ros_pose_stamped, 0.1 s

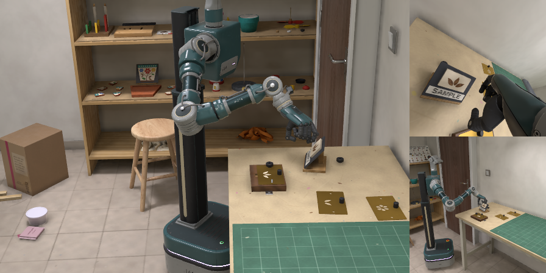R 578 -286 106, 7 -14 -99, 100 1 7, 24, tips 17 20 106, 17 74 108, 7 44 74, -10 40 66, -21 39 60. Base. Camera 1340 -2020 960, -51 76 -40, 84 54 -4
pose: {position: {x: 0.5781, y: -0.2856, z: 0.1057}, orientation: {x: 0.702, y: 0.708, z: -0.026, w: 0.076}}
gripper: {position: 0.0242}
thumb: {thumb_x: 0.0167, thumb_y: 0.0195, thumb_z: 0.1062}
index: {index_x: 0.0166, index_y: 0.0737, index_z: 0.1078}
middle: {middle_x: 0.0066, middle_y: 0.0437, middle_z: 0.0745}
ring: {ring_x: -0.0098, ring_y: 0.0401, ring_z: 0.0661}
little: {little_x: -0.0209, little_y: 0.0387, little_z: 0.0598}
base: {forward: 0.0000, left: 0.0000, turn_left: 0.000}

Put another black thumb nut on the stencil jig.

pose: {position: {x: 0.6187, y: -0.2500, z: 0.1241}, orientation: {x: 0.755, y: 0.646, z: -0.056, w: 0.091}}
gripper: {position: 0.0240}
thumb: {thumb_x: 0.0166, thumb_y: 0.0193, thumb_z: 0.1062}
index: {index_x: 0.0166, index_y: 0.0736, index_z: 0.1070}
middle: {middle_x: 0.0066, middle_y: 0.0438, middle_z: 0.0737}
ring: {ring_x: -0.0099, ring_y: 0.0403, ring_z: 0.0657}
little: {little_x: -0.0207, little_y: 0.0386, little_z: 0.0598}
